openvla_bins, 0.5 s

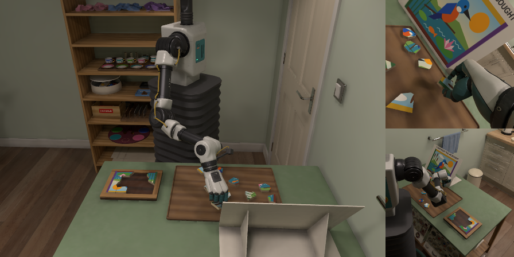R 108 296 1194, 2 89 46, 39 42 -82, 16, tips 15 25 124, 15 68 126, 7 44 67, -10 41 60, -21 40 55. Base. Camera 898, -1 -88 -48

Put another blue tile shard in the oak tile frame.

81 112 141 129 190 162 3 128 128 128 128 128 128 128 128 128 128 129 127 128 129 127 128 128 128
